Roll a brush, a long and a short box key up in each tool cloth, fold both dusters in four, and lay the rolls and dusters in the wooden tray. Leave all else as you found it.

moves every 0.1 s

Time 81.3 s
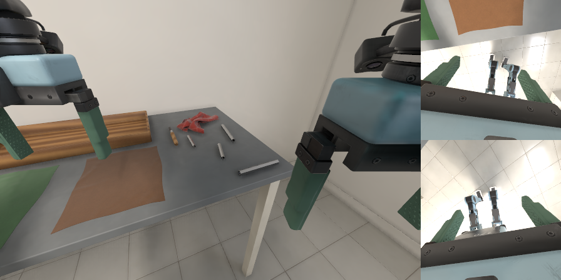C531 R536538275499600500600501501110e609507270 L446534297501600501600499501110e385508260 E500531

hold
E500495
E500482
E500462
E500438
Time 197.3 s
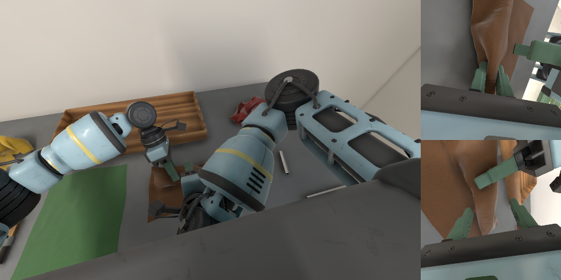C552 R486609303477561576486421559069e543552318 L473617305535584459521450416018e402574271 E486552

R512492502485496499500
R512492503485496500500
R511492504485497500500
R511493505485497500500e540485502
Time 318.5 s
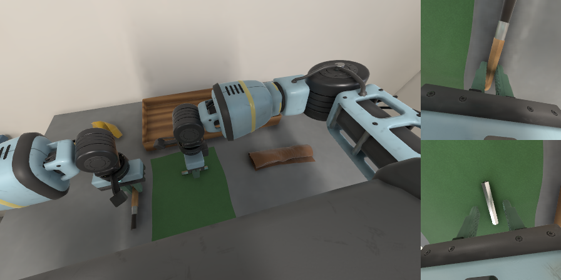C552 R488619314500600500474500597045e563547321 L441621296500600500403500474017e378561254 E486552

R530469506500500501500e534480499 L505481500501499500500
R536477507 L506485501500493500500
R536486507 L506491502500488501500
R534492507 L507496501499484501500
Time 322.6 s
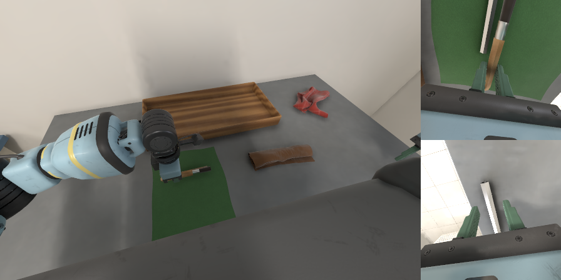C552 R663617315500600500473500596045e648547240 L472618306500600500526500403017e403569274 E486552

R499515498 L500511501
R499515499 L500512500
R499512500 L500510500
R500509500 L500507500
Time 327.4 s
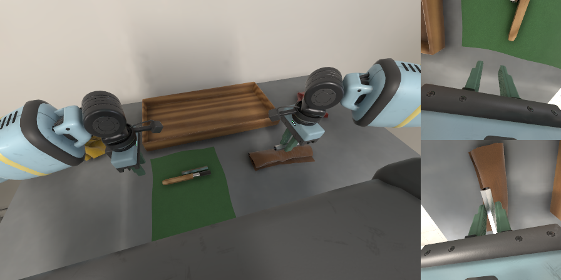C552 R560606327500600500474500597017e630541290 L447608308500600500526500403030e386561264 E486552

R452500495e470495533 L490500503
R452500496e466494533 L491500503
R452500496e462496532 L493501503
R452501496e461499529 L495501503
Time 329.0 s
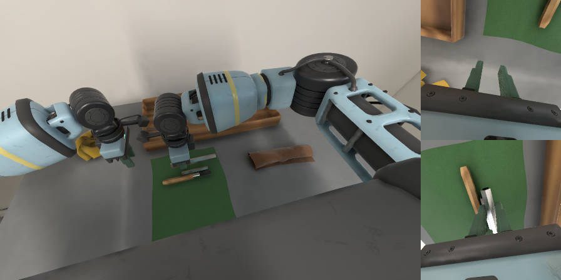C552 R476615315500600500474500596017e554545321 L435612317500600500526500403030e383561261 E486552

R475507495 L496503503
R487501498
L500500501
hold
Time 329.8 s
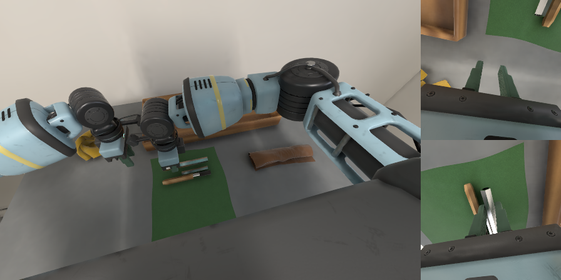C552 R471618314500600500475500597017e547547319 L434612317500600500526500403030e383561261 E486552

R500512499
R500515499
R500514499
R500509500
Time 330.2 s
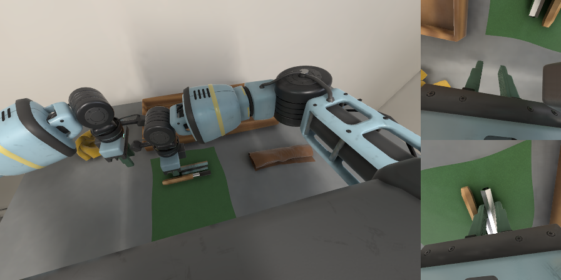C552 R471623314500600500475500597017e546550319 L434612317500600500526500403030e383561261 E486552

R500504500
hold
hold
hold
R500500500500500500510
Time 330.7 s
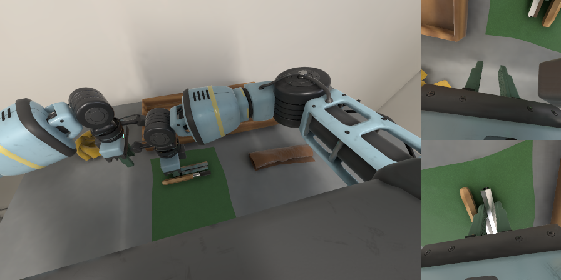C552 R471624314501600500474500597017e546551319 L434612317500600500526500403030e383561261 E486552

R500500500500500500509
hold
hold
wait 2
R500494500
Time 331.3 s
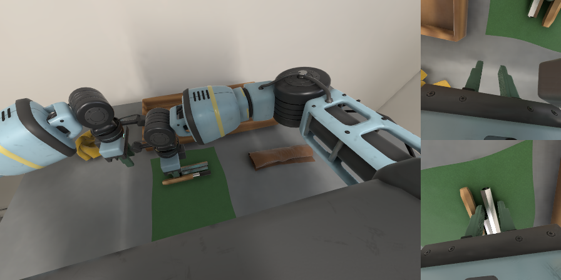C552 R471624314501600500474500597026e546551319 L434612317500600500526500403030e383561261 E486552

R500487500
R499484500
R500485500
R500485500
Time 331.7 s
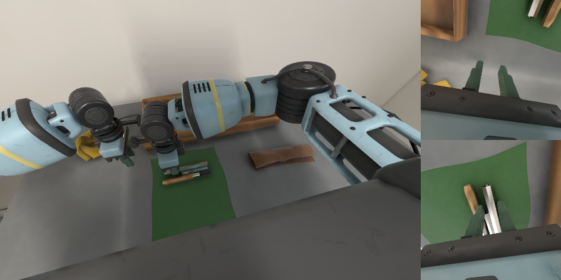C552 R471618314500600500475500597026e547548319 L434612317500600500526500403030e383561261 E486552

R500486500500500501500e502489501
R500491500
hold
hold
hold
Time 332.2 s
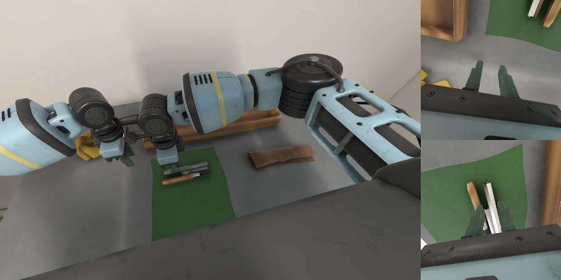C552 R471614314500600500475500597026e547545319 L434612317500600500526500403030e383561261 E486552

R506499506500500500508 L504501502500500500504
R513499512 L509501504
R521498518 L514502507
R527498523 L517502509
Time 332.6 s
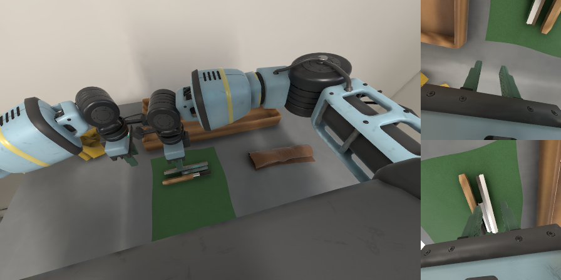C552 R476614319500600500475500597034e553545320 L438612319500600500526500403034e386562263 E486552

R529500526500499499500 L519503509
R528503526 L521504510
R525508526498500499500e520502500 L526508511499500500500e522502517
R522512526497500499500e515504500 L530511511498500500500e526503518
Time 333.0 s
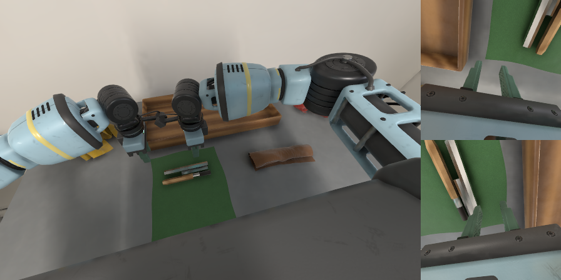C552 R488615330501600499474502596034e563545321 L448614324500600499526499403034e394563270 E486552

R517512521497500499500 L527510509498500500500e524504515
R512510515 L519508507498500499500e518504510
R505505508 L509504503
R501502502500500500500 L503502500
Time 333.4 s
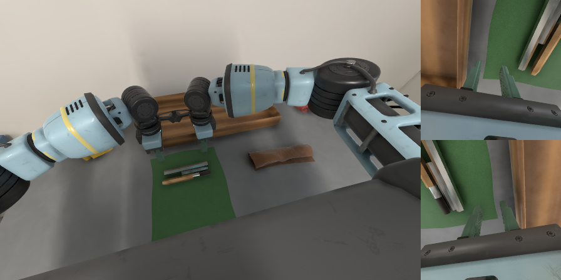C552 R494619337501600496474505596034e566547321 L456618327501600496526496403034e401565275 E486552

hold
hold
R500505500 L500505501
R500510500 L499511502
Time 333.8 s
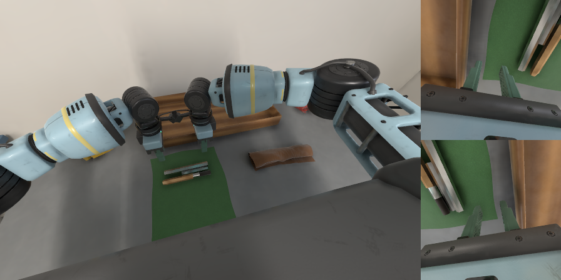C552 R494620337501600496474505596034e566548321 L456619327501600496526496403034e402565275 E486552

R500513500500501500500 L499514502
R500512500 L500512501500499500500
R500507499 L500507501
L500502500500500500500
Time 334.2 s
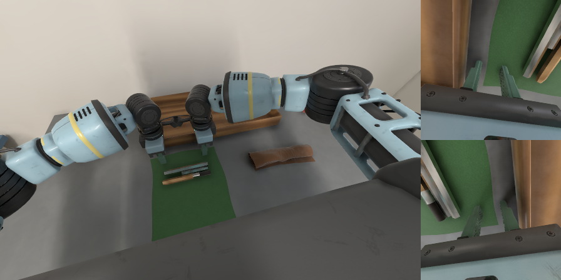C552 R494625337501600496475505597034e566551321 L456624328501600496526496404034e402568274 E486552

R500500500 L500500500
hold
hold
R500502500 L500502500
R500503500 L500503500
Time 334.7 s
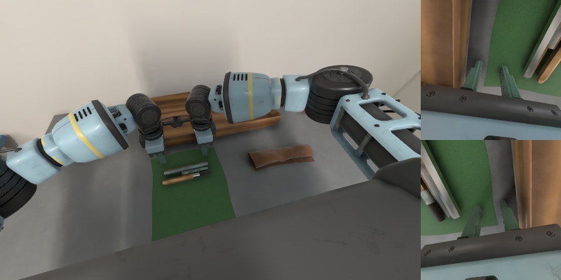C552 R494625337501600496475505597034e566551321 L456624328501600496526496404034e403568274 E486552

R500504500 L500505499
R500505500
hold
hold
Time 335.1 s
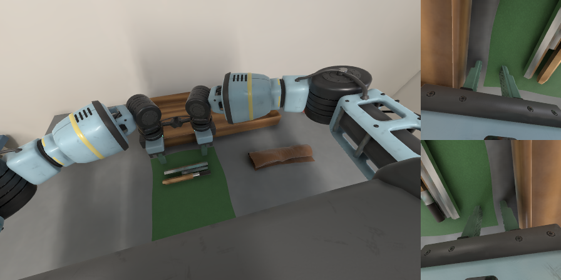C552 R494625337501600497475504597034e566551321 L456624328501600497526497404034e402568275 E486552

hold
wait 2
R500504499499500500495 L500505500498500500495
hold
L500504499498500499495
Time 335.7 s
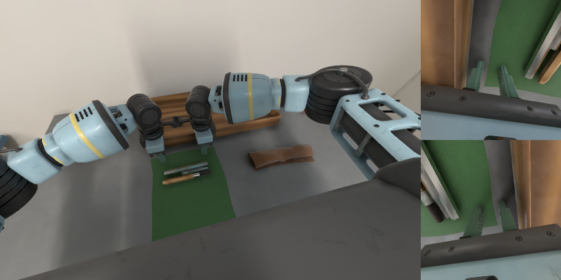C552 R494625337501600497475503597029e566551321 L456624328501600497526497404028e403568275 E486552

R501504498498500500495 L500504498499500499495
hold
R501504498499500500495 L501504497498500500495
hold
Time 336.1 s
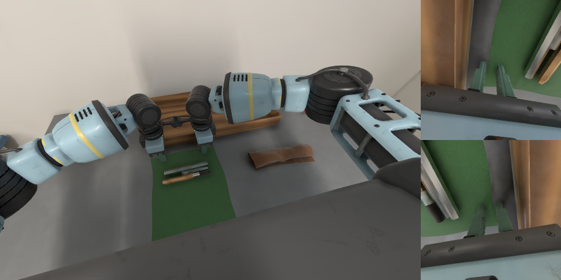C552 R494625338501600497475503597020e566551321 L456624328501600497526497404020e403568275 E486552

R501503498499500500495 L501504498499500500495
hold
R500504499499500500495 L500504498499500500495
hold
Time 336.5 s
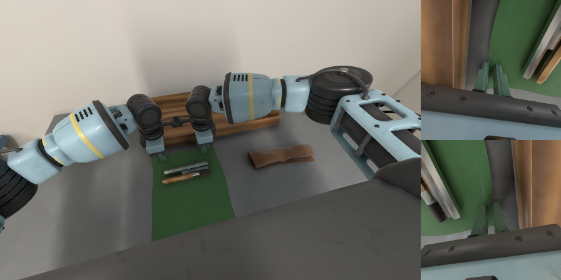C552 R494625337501600496475504597012e566551321 L456624328501600496526496404011e403568275 E486552

R501504500499500499497 L499504499499500500497
L499505500
R501504500500500500497 L499505500500500500497
R501505500
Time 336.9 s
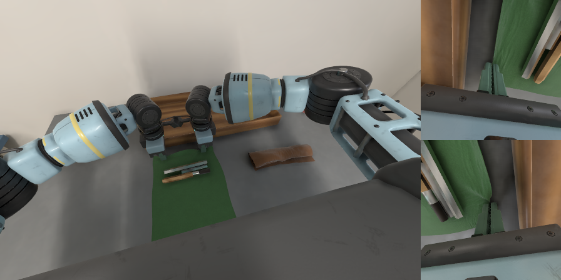C552 R494625337501600496475504597003e566551321 L456624328501600496526496404002e403568275 E486552

R501505500500500500497 L499505500499500500497
hold
hold
L499505500500500501505
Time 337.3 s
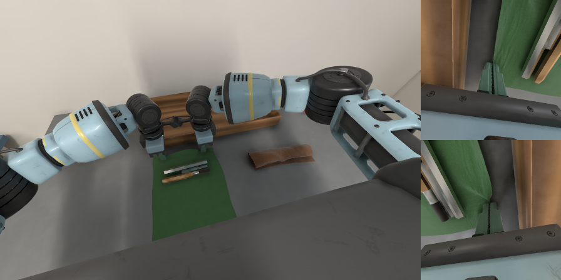C552 R494625337501600496475504597001e566551321 L456624328502600496526495404002e403568275 E486552

R501504500
R501504500499500499505 L499504500
hold
hold
R501505500500500500500 L499505500
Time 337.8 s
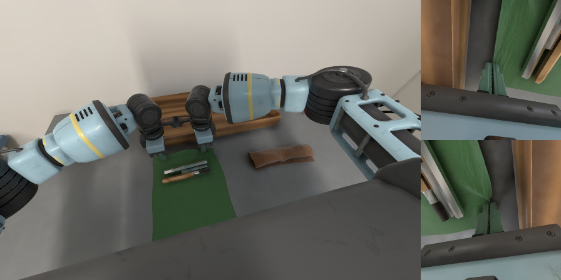C552 R494625337501600496474504597001e566551321 L456624328501600496526496404002e403568275 E486552

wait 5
R501504500
hold
hold
R501505500 L499504500
hold
hold
R501501499500500500500 L499500498501500500500
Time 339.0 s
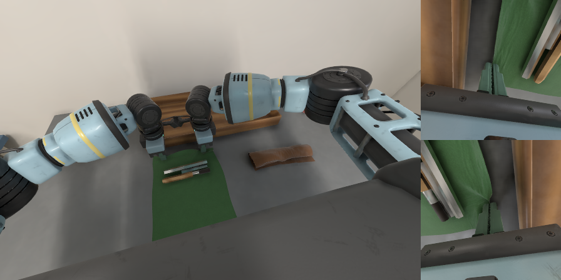C552 R494625337501600496474504597001e566551321 L456624328501600496526496404002e403568275 E486552

R502497497501500500500 L500496495502500501500
R502491494503500500500 L501489493503500501500
R503486491505500501500 L502484491505500502500
R503486490508500502500 L502484488508500502500
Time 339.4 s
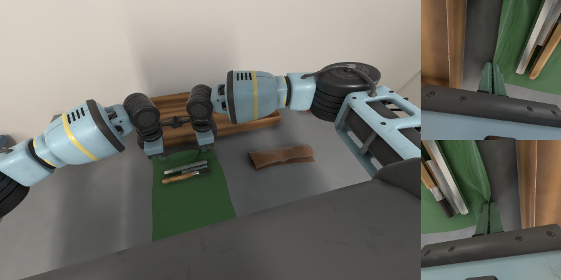C552 R495621334500600501474499597001e569549321 L457620325499600501526501403002e400566273 E486552

R503488489511500503500 L503486487510500502500
R503491488512500503500 L503488487512500503500
R503492488512500503500 L504490486512500504500
R503495488512500503500 L504492485512500503500
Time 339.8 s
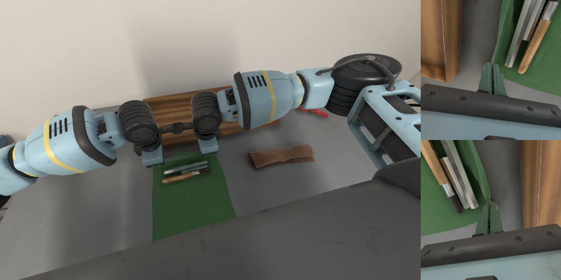C552 R496617330495598518475481595001e574545321 L458614319495598519526519405002e395565271 E486552

R504497489513500503500 L503494485513500503500
R504498488513500503500e502495500 L503498486513500504500
R504499488513500503500 L504500486513500504500
R503501489513500503500 L503502486513500503500
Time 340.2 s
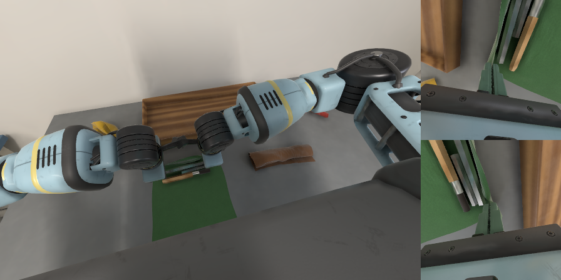C552 R498615324490592538476461589001e575543321 L460612313489592538524539411002e393566269 E486552

R503503489513500503500 L503503486513500503500
R503505489513500503500 L503505487513500504500
R503506490513501503500 L503507487513500504500e504507500
R503507491513501503500 L503509488513500503500
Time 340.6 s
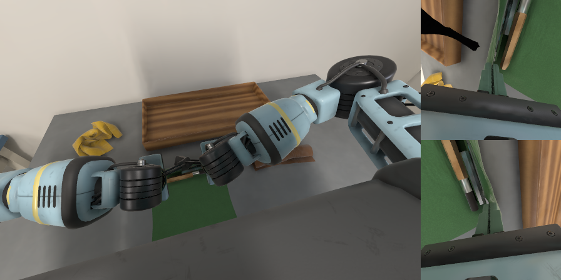C552 R499617320486582555479443579001e573547321 L462614307485582556521558421002e394569268 E486552

R503508492513500503500 L503509490512500503500
R502507494510500503500 L502508492510500503500
R501505496507500502500 L501506495507500502500
R501503498 L500504497504500501500
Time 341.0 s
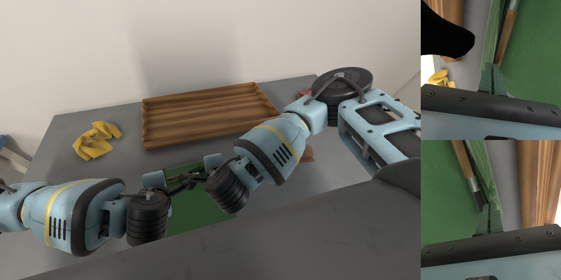C552 R499619317482572567482430569001e569553321 L463618303482572567518570431002e396574268 E486552

R501503499501500500500
R501503499
R501503499499500499500 L500500500
hold
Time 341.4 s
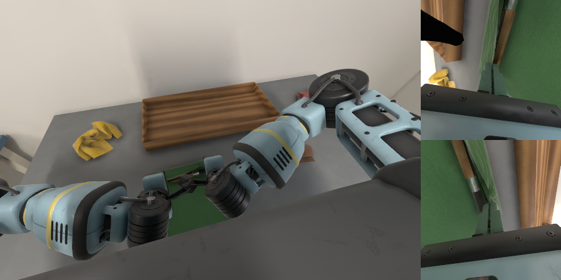C552 R499619317482570569482429568001e568553321 L463618303482571568518571432002e396574267 E486552

R501502500
R501500499 L500498500
R502497498498500498500 L500496500
hold
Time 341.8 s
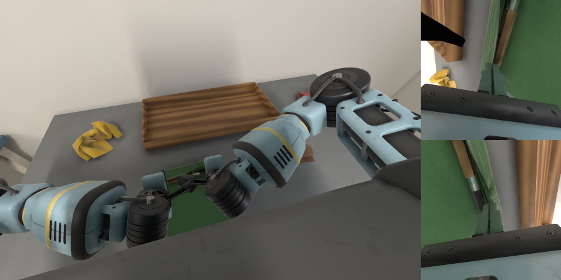C552 R500618316483572567481430569001e569553321 L463617303482571568518571432002e396574268 E486552

L500499500
R500500500500500500500
hold
R500500500500500500514 L500500500500499500514
hold
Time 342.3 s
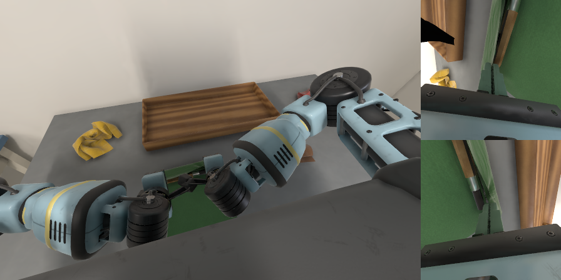C552 R500618316483572567481430569004e569552321 L463617303481571568518571432009e397574268 E486552

hold
hold
hold
hold
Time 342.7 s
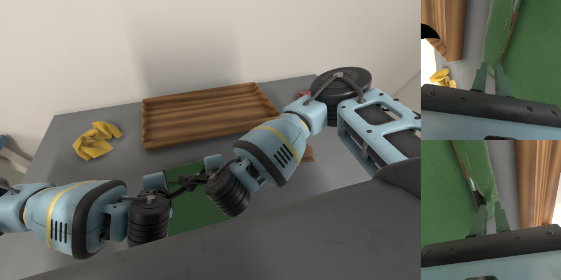C552 R500618316483572567481430569015e569552321 L463617303481571568519571432016e397574268 E486552

hold
hold
hold
hold
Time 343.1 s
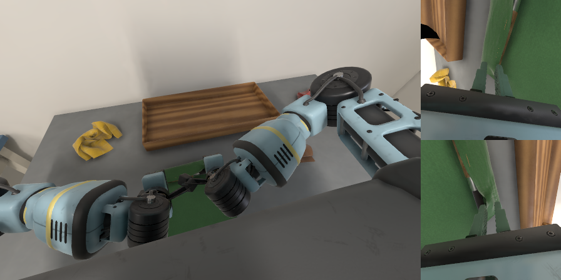C552 R500618316483572567481430569015e569552321 L463617303481571568519571432016e397574268 E486552

R500501500
R500500499 L500499499499500500500
R501499497498500500500 L501498497498501499500
R501496494496500499500 L501497494496501499500
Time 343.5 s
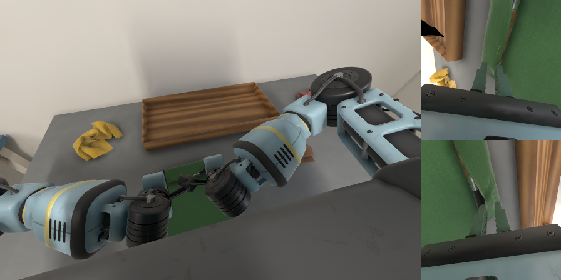C552 R500618315483573567481431570015e569552321 L463617302482572567519569431016e396574268 E486552

R502493492494500499500e502491501 L502495492493500498500
R502493492494500499500 L502495492493500498500
R501495494496500499500 L501496494495500499500
R500497496497500499500 L501497496497500499500
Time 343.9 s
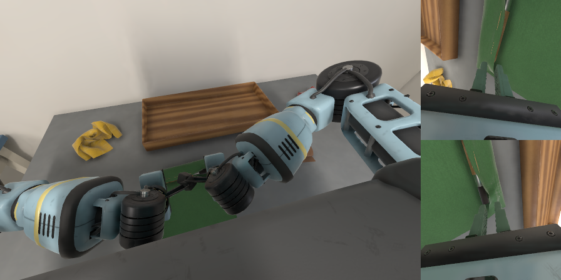C552 R501615312484578561480437575015e570549321 L464614299484578560520563425016e396573268 E486552

hold
hold
hold
R501499498497500500518 L500499498497500500518
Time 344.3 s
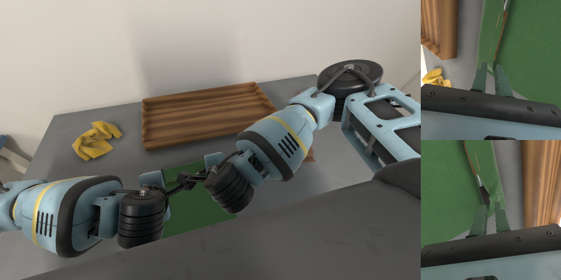C552 R501615312484579560480438576015e570549321 L464614299485579560521562424016e396573268 E486552

R502498495494500499500 L500498495493500499500
R504497491490500497500 L500496493489500498500e496492500
R505496489487500496500 L500496491487500497500e495484502
R504496488486499496500 L500495490486500496500e494481503
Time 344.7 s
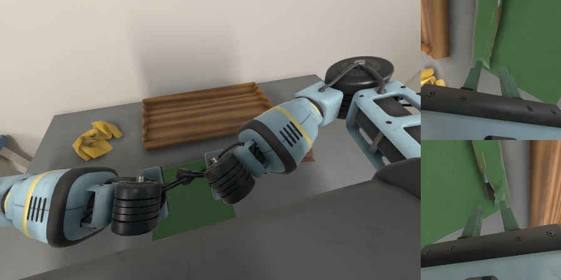C552 R502614309487587548478450584033e573546321 L464613296487587547522549416034e395570268 E486552

R505497487485499496500 L500496488485500496500e495487501
R506497484485500497500 L501497485485500497500
R507498480486500497500 L502498482485500497500
R510501475485500496500 L503501476485500496500
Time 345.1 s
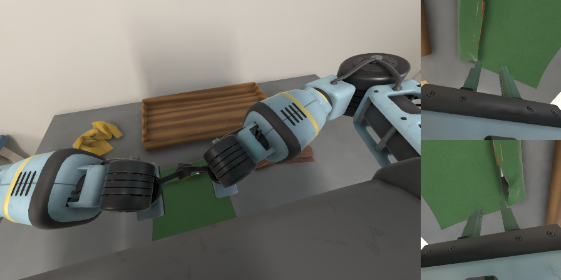C552 R505612301492596527475471593033e577545320 L465611289492596526524527407034e393566268 E486552

R511503471485500496500 L503503472486500496500
R511505469486500496500 L503506469486500497500
R512507469488500496500 L504507469488500497500
R512510469493500498500e499508500 L505509469493500498500
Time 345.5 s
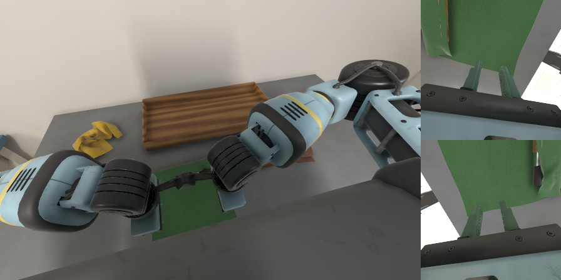C552 R510614288498600507474493596033e578548320 L466614276498600506525507404034e392570266 E486552

R511512470 L505511470e502504500
R509510476499500500500 L504510475499500500500e502496504
R506507484 L503507482e502497503
R504504492 L502504491
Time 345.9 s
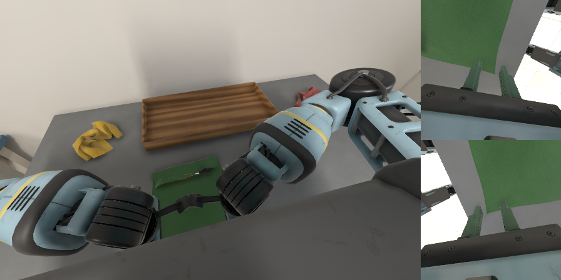C552 R514619278498600504474495596033e576552320 L468618265499600504526504403034e393571267 E486552

hold
R500501500
hold
L500501500
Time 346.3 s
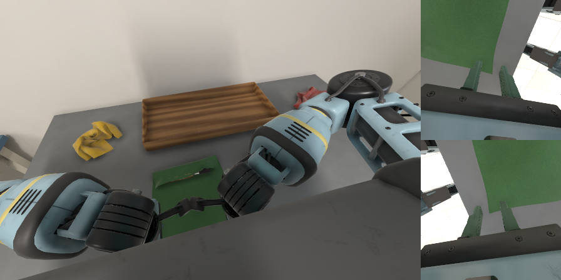C552 R514619277498600504474495596033e576553320 L468618265499600504525504403034e393571267 E486552

R500505500 L500506500
R499511500 L500511500
R499513499 L500513500
R500512499 L500512500
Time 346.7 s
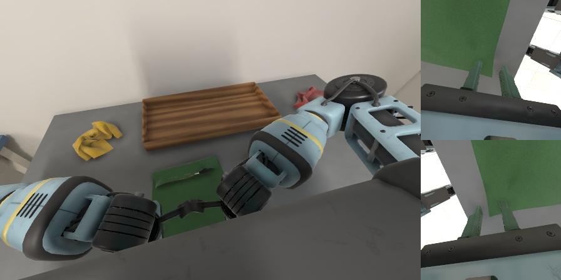C552 R514623277499600504474495596033e576555320 L468622265498600504526504403034e393573265 E486552

R500507500 L500507500
hold
R500500500
hold
R500500500500500499500
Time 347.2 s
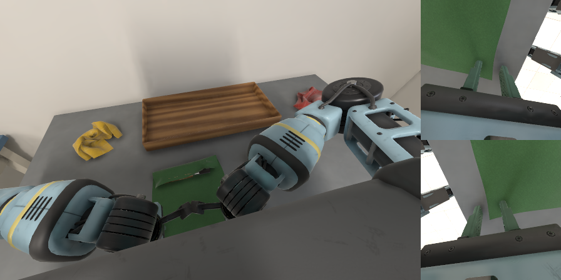C552 R514625277499600504474495596033e576557319 L468624265498600504525504403034e393574265 E486552

R500501500 L500501500
R500503500 L500503500
R500504500 L500504500
L500503500
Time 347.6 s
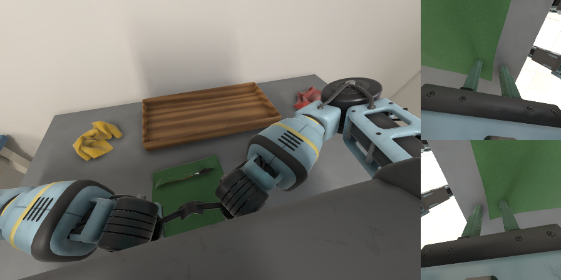C552 R514625277499600504474496596033e576557320 L468625265499600504525504403034e393574265 E486552

L500504500
R500503500
L500503500501500500500
hold
